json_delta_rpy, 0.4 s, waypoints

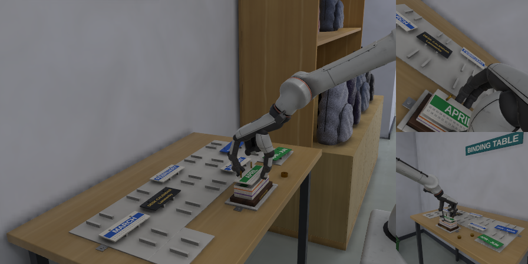R 521 25 76, -1 1 -100, 100 -3 -1, 54, tips 21 28 177, 33 103 178, 9 103 177, -14 61 79, -31 60 72. Base. Camera 137 1026 542, 47 -83 -30, -88 -48 -5

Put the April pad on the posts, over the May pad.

{"arm": {"position": {"x": 0.2, "y": 0.2, "z": -9.6}, "rotation": {"roll": 0.0, "pitch": -0.1, "yaw": 0.0}, "grip": 0.29, "thumb": {"thumb_x": 0.6, "thumb_y": 7.9, "thumb_z": -0.9}, "index": {"index_x": -0.6, "index_y": -5.0, "index_z": -0.9}, "middle": {"middle_x": -0.1, "middle_y": -2.0, "middle_z": -0.2}, "ring": {"ring_x": -0.2, "ring_y": 0.4, "ring_z": -0.4}, "little": {"little_x": 0.6, "little_y": 0.0, "little_z": 0.0}}, "base": {"forward": 0.0, "left": 0.1, "turn_left": 0.0}}
